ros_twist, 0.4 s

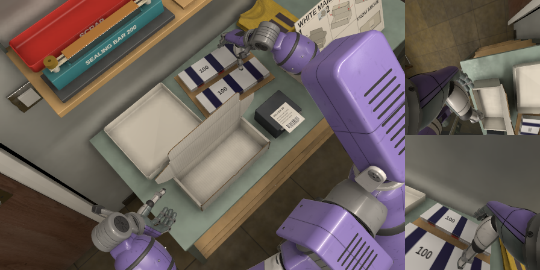R 648 -200 127, 9 14 -99, 98 -20 6, 96, tips 15 -12 123, 21 106 124, 4 106 125, -13 107 122. L 435 338 210, 16 -89 -42, 35 -35 87, 61, tips 15 -9 125, 21 -85 125, 4 -85 125, -12 -86 122. Base. Camera 147 382 1199, 32 -25 -92, -74 -67 -8

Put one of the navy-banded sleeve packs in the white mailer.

right_twist: {linear: {x: 0.140, y: 0.022, z: -0.046}, angular: {x: -0.04, y: 0.15, z: -0.01}}
right_gripper: {position: 0.096}
right_thumb: {thumb_x: 0.000, thumb_y: 0.000, thumb_z: 0.000}
right_index: {index_x: 0.000, index_y: 0.000, index_z: 0.000}
right_middle: {middle_x: 0.000, middle_y: 0.000, middle_z: 0.000}
right_ring: {ring_x: 0.000, ring_y: 0.000, ring_z: 0.000}
left_twist: {linear: {x: 0.000, y: 0.000, z: 0.000}, angular: {x: 0.00, y: 0.00, z: 0.00}}
left_gripper: {position: 0.061}
left_thumb: {thumb_x: 0.000, thumb_y: 0.000, thumb_z: 0.000}
left_index: {index_x: 0.000, index_y: 0.000, index_z: 0.000}
left_middle: {middle_x: 0.000, middle_y: 0.000, middle_z: 0.000}
left_ring: {ring_x: 0.000, ring_y: 0.000, ring_z: 0.000}
cmd_vel: {linear: {x: 0.000, y: 0.000}, angular: {z: 0.000}}
